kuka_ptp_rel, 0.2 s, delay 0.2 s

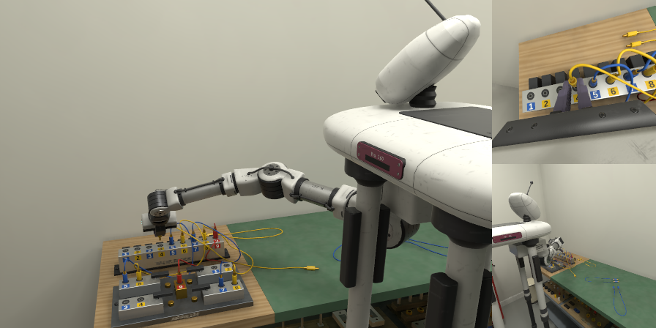R joints -30 98 -114 52 69 -72 90, 789 545 126, 66 0 -75, 1 -100 0, 13. Torso joints 667. Base. Camera -588 589 774, 93 -24 -29, -26 -96 -2

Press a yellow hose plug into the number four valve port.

PTP_REL {A1 -0.04, A2 -0.40, A3 -0.06, A4 -0.11, A5 -0.31, A6 0.20, A7 0.21}
GRIP(0.0)
